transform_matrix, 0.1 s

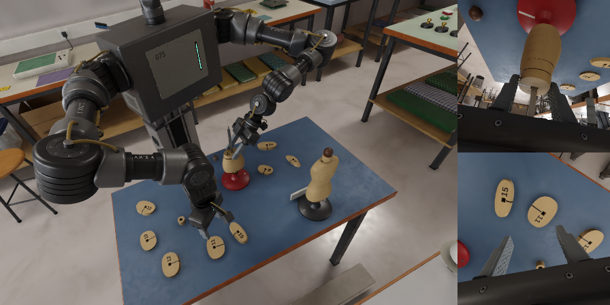R 479 -238 123, 0 0 -100, 34 -94 0, 67. L 333 4 164, -23 -61 -76, 94 -35 0, 45. Base. Camera 834 -407 809, -56 44 -71, 70 71 -11
right matrix: 0.941 0.338 0.000 0.479 0.338 -0.941 0.004 -0.238 0.002 -0.004 -1.000 0.123; gripper: 0.067
left matrix: 0.269 0.936 -0.227 0.333 0.712 -0.352 -0.608 0.004 -0.649 0.002 -0.761 0.164; gripper: 0.045
base: 0.000 0.000 0.000

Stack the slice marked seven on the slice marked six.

right matrix: 0.941 0.338 -0.001 0.480 0.338 -0.941 0.004 -0.239 0.001 -0.004 -1.000 0.122
left matrix: 0.267 0.937 -0.226 0.333 0.719 -0.350 -0.600 0.004 -0.642 -0.002 -0.767 0.160; gripper: 0.058
